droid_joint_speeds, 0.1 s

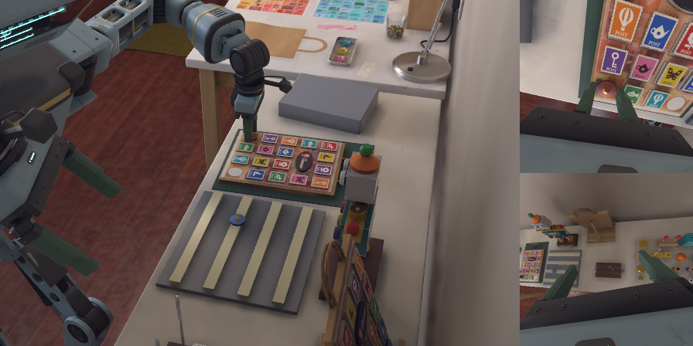R joints -15 141 75 75 118 -72 10, 610 -209 452, 54 36 -76, 50 -87 -5, 110. L joints 95 102 -77 116 90 -80 33, 330 540 33, -1 0 -100, 33 -95 -1, 36. Torso joints 387. Base. Camera 1055 -569 951, -42 66 -62, 85 53 -1

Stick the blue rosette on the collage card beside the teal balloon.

[0.00, 0.00, 0.00, 0.00, 0.00, 0.00, 0.00, 0.00, 0.08, 0.00, 0.25, 0.05, 0.12, -0.31, 0.05, 0.67, 0.000, 0.000, 0.000, 0.00]
